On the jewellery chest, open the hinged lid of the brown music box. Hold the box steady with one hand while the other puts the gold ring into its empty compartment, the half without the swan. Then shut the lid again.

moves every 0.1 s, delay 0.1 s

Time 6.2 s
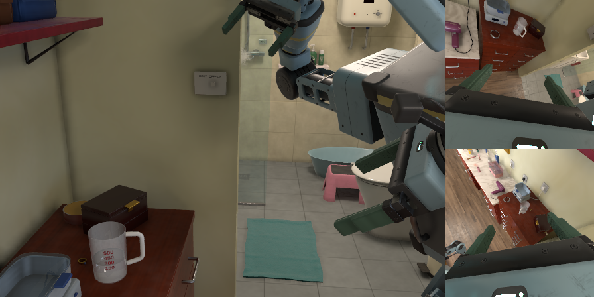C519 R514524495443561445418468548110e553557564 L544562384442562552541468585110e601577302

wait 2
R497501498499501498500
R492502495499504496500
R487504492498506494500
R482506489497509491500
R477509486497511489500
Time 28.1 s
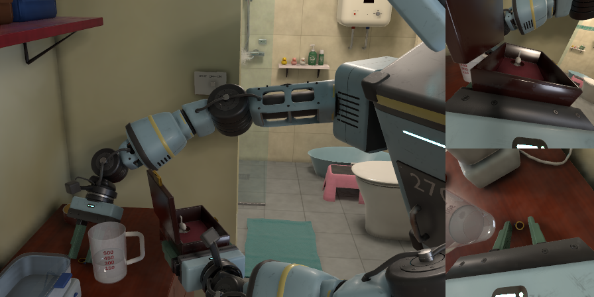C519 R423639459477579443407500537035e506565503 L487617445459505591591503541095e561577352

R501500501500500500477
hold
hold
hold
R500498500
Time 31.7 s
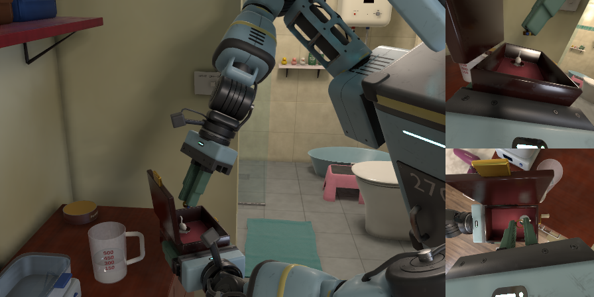C519 R487597441462589476443498582017e528500509 L487617445459505591591503541095e561577352

R507527482500503499500e473529490
R501526492e478529498
R499522497e483526503
R499515499e489519504
R499509500499500501510e494512503
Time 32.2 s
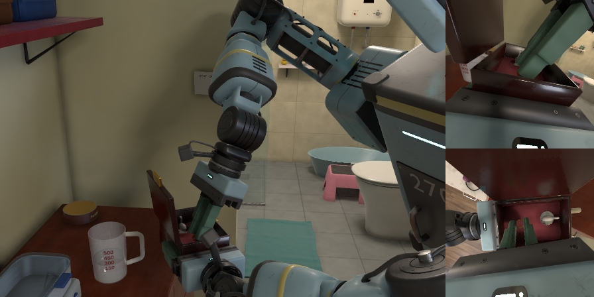C519 R489610434463590477446499584017e518513508 L487617445459505591591503541095e561577351

R500504500500500500508e497505502
R501501500500500500500e499501500
hold
R501500501
hold
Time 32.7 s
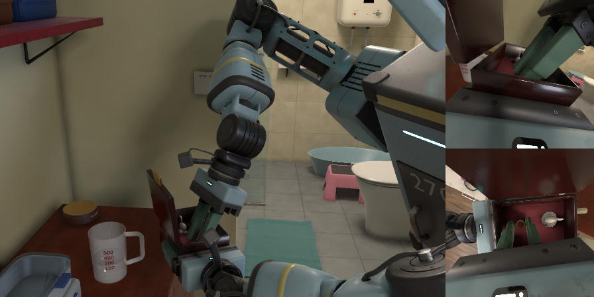C519 R489611434462590477447499585025e517515508 L487617445459505591591503541095e561577352

hold
hold
R501493500e501502507
R502484500500500500503e502504514
R502472502500501499500e505504520
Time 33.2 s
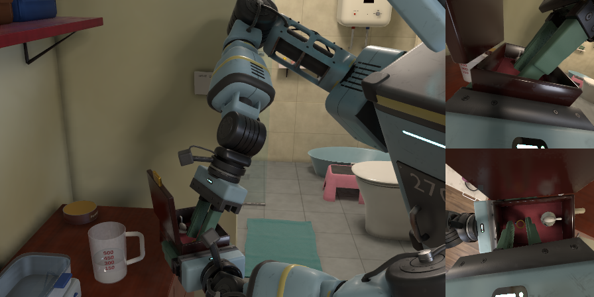C519 R489608434462590477447499585028e517515511 L487617445459505591591503541095e561577352

R499463503501502498510e507502521
R493458504503504496500e509494515
R489455505504505493511e509489505
R487454505504506492500
R485456505504507492506
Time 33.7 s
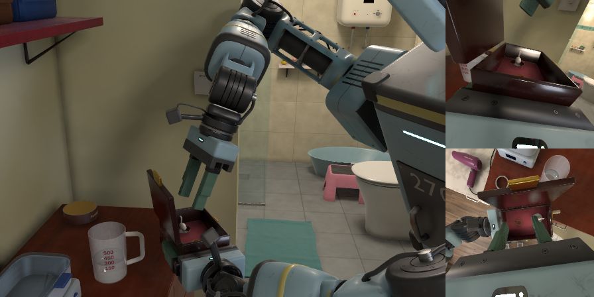C519 R485586436469594484453500588049e522512517 L487617445459505591591503541095e561577352

R481465501503506494500
R476475496502504495500
R475491493e489507485
R478503492501501500500e486515489
R487510495e490513494
